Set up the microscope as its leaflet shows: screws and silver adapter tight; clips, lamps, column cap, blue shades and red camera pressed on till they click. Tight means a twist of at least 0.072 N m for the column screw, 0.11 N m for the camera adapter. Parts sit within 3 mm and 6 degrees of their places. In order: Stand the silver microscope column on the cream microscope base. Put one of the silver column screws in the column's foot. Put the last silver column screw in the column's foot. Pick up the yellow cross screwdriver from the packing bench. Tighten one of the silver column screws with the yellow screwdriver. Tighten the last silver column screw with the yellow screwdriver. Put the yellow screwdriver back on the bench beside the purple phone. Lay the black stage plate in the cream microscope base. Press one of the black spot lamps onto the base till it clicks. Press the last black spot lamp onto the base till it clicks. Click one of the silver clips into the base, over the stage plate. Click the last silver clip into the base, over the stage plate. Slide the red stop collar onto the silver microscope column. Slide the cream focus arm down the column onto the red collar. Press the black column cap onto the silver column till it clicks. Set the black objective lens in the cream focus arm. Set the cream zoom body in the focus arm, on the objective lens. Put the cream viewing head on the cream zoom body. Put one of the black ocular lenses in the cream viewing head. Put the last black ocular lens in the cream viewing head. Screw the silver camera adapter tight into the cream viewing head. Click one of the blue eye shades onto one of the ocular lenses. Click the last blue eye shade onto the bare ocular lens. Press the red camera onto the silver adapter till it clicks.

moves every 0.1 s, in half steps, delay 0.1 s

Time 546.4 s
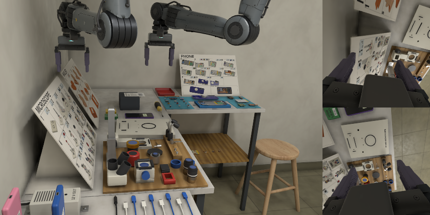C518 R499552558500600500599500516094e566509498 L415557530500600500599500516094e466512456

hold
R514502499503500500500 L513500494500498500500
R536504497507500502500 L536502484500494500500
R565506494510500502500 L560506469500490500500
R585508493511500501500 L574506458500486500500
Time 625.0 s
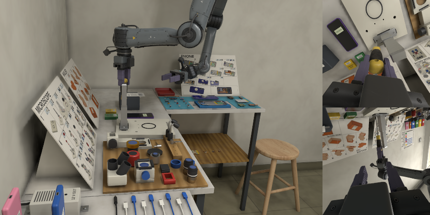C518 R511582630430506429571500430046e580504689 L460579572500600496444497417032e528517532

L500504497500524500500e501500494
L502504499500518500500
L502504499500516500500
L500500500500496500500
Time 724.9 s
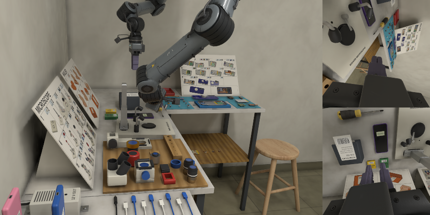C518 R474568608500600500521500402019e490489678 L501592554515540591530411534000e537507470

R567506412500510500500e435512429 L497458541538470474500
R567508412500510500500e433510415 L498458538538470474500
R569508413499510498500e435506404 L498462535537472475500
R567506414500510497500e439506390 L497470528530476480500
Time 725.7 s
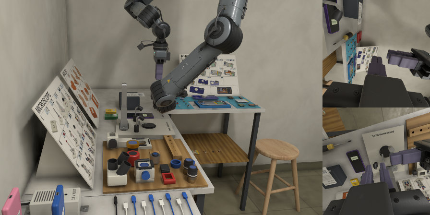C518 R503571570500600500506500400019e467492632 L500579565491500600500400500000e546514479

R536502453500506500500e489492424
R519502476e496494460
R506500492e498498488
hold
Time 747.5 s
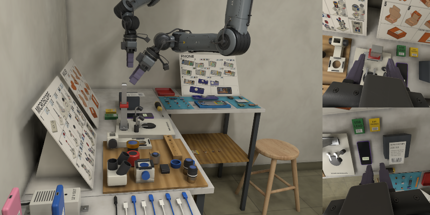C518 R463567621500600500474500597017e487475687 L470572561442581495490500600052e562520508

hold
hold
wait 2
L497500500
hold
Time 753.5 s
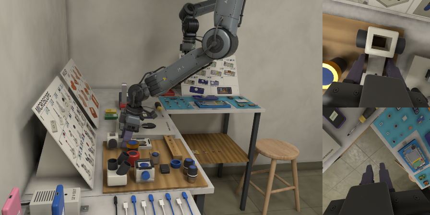C518 R539567631500600500536500593017e597475670 L466625514475597496484500599052e545520482

L500500500500500500460
L500500500500500500460
hold
hold
L500500500500500500461
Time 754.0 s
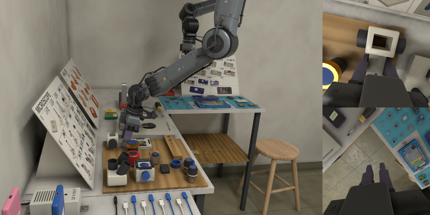C518 R539567631500600500536500593017e597475670 L466626514475597496484500599036e545520482

hold
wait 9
L503476507
L504446517
L503422529
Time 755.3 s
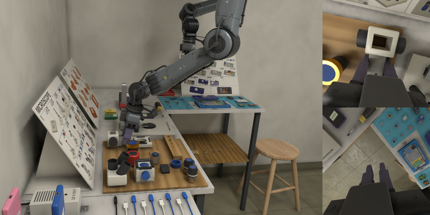C518 R539567631500600500536500593017e597475670 L467622515475597496484500599036e546520482

L502404537
L504396543498502501500
L507396543
L504398543500502500500
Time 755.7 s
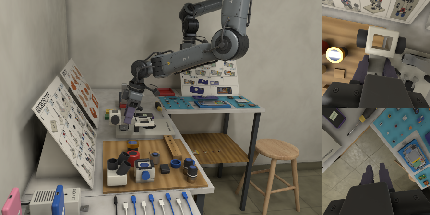C518 R539567631500600500536500593017e597475670 L468599524475597495485501599036e551520476

L504396546
L504398549500502500500
L507404553
L510416566500504500500
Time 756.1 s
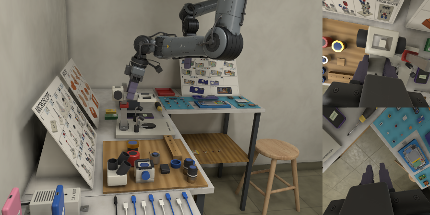C518 R539567631500600500536500593017e597475670 L470577535475597496486500599036e541519471

L512434581
L513462595500504500500
L513488598500504500500
L512506578
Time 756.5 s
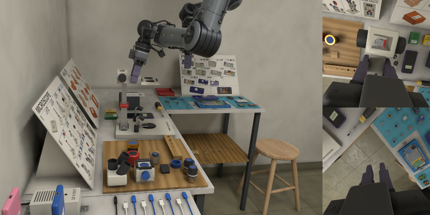C518 R539567631500600500536500593017e597475670 L473568554475597497489500599036e528517480

L508516551501502502500
L503512523
hold
hold
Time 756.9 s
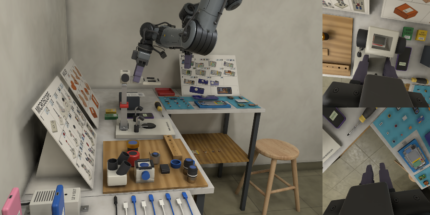C518 R539567631500600500536500593017e597475670 L474571561474597497490500599036e528517485

hold
hold
hold
L497506500
L494514499500502500500
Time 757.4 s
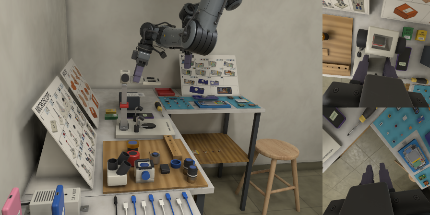C518 R539567631500600500536500593017e597475670 L474571561474597497490500599036e529517486

L497516500
L500516500
L500526500
L500534500
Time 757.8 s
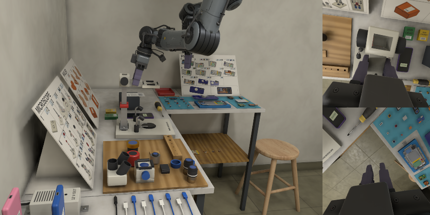C518 R539567631500600500536500593017e597475670 L473576561474597498491500600036e532517487

L500538500
L500540500
L500540500
L500540500
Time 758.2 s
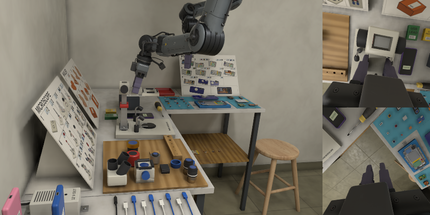C518 R539567631500600500536500593017e597475670 L473586561474597498491500600036e536518491

L500538500
L500536500
L500528500
L500520500
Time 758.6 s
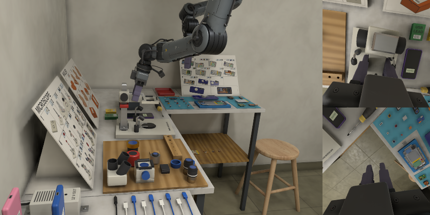C518 R539567631500600500536500593017e597475670 L473594561474597498491500600036e538518494

L500508500
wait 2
L500502500500500500510
L500502500500500500508
hold
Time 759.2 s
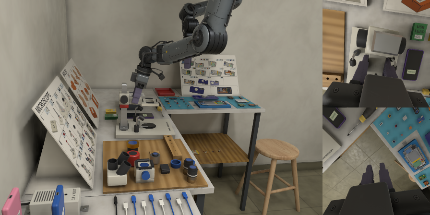C518 R539567631500600500536500593017e597475670 L473595561474596498491500600038e538518494

hold
hold
hold
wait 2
L504484499
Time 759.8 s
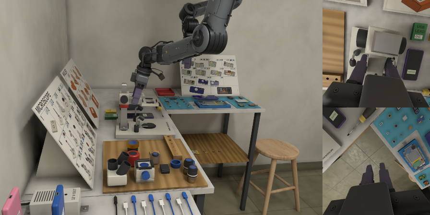C518 R539567631500600500536500593017e597475670 L473595561474597498491500600044e538518494

L507466499
L506462501
L504468502
L503482500
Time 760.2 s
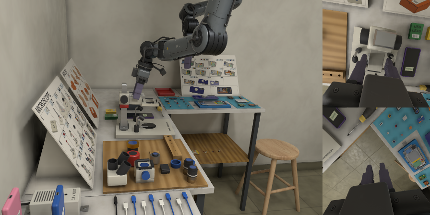C518 R539567631500600500536500593017e597475670 L474588561474596498491500600044e537518491

L503494500
hold
hold
hold
R500490500e500490500 L500490500e497490503
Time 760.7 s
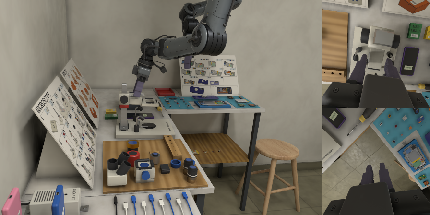C518 R539567631500600500536500593017e597475670 L475587561474597498491500600044e537518491

R500474500e500474500 L500474500e498474501
R498460501e500460500 L498460501e497460500
R500452500e500454500 L500452500e496456498
R500450500e501454502 L500450500e496456498
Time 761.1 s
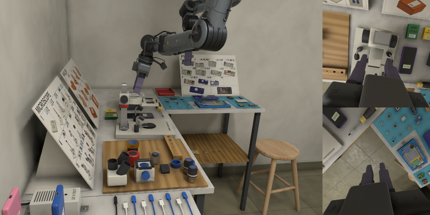C518 R539560631500600500536500593017e597468670 L475580561474596498491500600044e536511490

R500452500e501456502 L500452500e497458500
R500458500e500458500 L500458500e498458501
R500468500e500462497 L500468500e502458506
R502484499e500476497 L500484500e503472507
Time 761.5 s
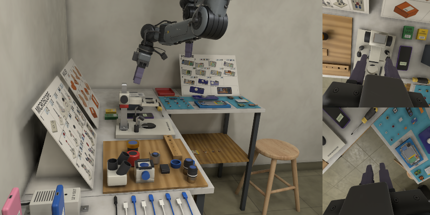C518 R539550631500600500536500593017e597458670 L475570561474596498491500600044e536501490

hold
hold
hold
hold
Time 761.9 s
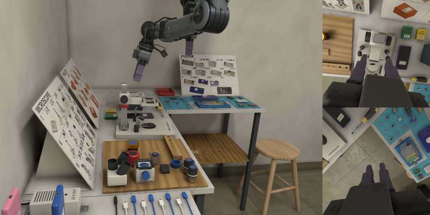C518 R539549631500600500536500593017e597457670 L475569561474597498491500600044e537500491

L507512477
L515524449500498500500
L523538424
L527544416500498500500
